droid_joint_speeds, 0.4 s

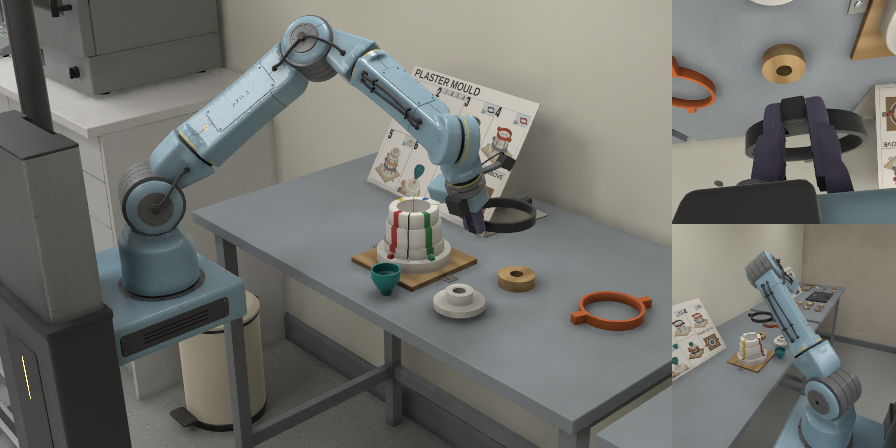R joints 22 48 -53 89 43 79 57, 465 -444 1007, 37 3 -93, -10 100 0, 15. Torso joints 534. Base. Camera -694 -1514 1714, 56 72 -41, 78 -63 -4

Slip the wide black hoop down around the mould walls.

[0.17, -0.13, 0.46, -0.17, -0.63, 0.34, -0.96, 1.00, 0.000, 0.000, 0.000, 0.000]
